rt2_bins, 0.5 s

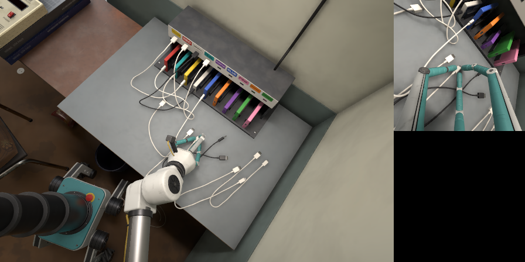R 424 -453 17, 71 -13 -69, 0 -98 18, 14, tips 0 -14 200, 11 7 199, -11 7 199. Base. Camera 180 -464 841, 32 3 -95, 33 -94 8

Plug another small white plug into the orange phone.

0 129 131 127 95 123 126 231 128 129 128 128 128 128 128 128 128 128 128 128
